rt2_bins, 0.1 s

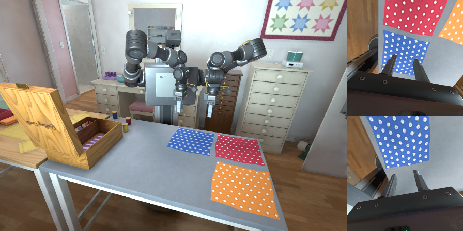R 326 17 197, 0 0 -100, 89 -46 0, 45. L 407 174 197, 0 0 -100, 89 -46 0, 45. Base. Camera 1242 -209 590, -89 18 -42, 19 98 3

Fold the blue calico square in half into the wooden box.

0 128 128 120 128 128 127 151 128 128 120 128 128 128 151 128 128 128
